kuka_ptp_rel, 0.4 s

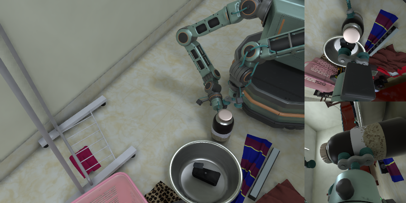R joints 26 54 83 111 -49 -6 130, 424 -155 135, 76 65 -1, -1 0 -100, 0. L joints 128 -18 53 89 39 -36 -143, 459 -109 313, 1 0 -100, -26 97 0, 40. Torso joints 17. Camera 1215 97 1231, -48 -41 -77, -60 80 -5

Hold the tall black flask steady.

R: PTP_REL {A1 -1.47, A2 -1.71, A3 1.17, A4 -2.81, A5 0.79, A6 -1.35, A7 0.32}
L: PTP_REL {A1 0.01, A2 -0.01, A3 -0.01, A4 -0.05, A5 0.00, A6 -0.07, A7 -0.03}
